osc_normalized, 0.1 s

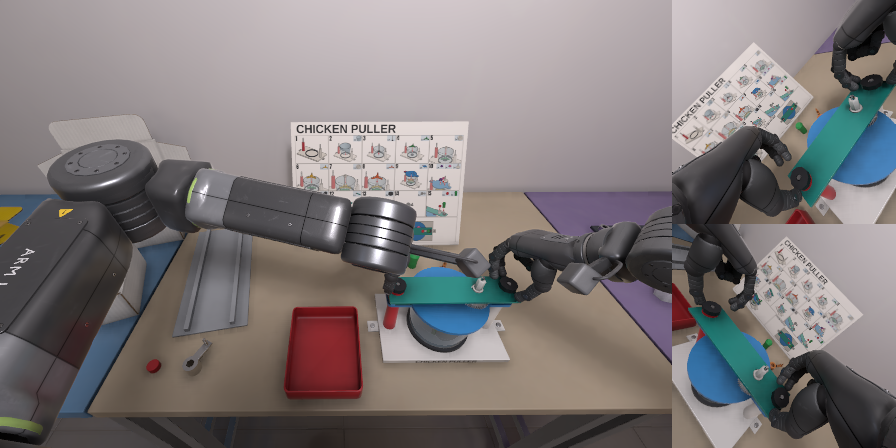R 408 -265 148, 5 2 -100, 91 42 5, 33, tips 15 22 124, 24 70 125, 6 70 125, -10 40 66, -21 39 60. L 411 -66 149, 5 -2 -100, -96 26 -5, 39, tips 16 -16 125, 24 -70 125, 6 -70 125, -10 -40 66, -21 -39 60. Base. Camera 83 6 546, 75 6 -66, 8 -100 0

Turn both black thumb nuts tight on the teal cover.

[0.003, -0.002, -0.002, 0.000, 0.000, 0.000, 0.32, 0.000, 0.000, 0.000, 0.000, 0.000, 0.000, 0.000, 0.000, 0.000, 0.000, 0.000, 0.000, 0.000, 0.000, 0.000, 0.046, -0.029, -0.002, 0.000, 0.000, 0.000, 0.52, -0.001, -0.007, 0.001, 0.000, 0.000, 0.000, 0.000, 0.000, 0.000, 0.000, 0.000, 0.000, 0.000, 0.000, 0.000, 0.000, 0.002, 0.001]
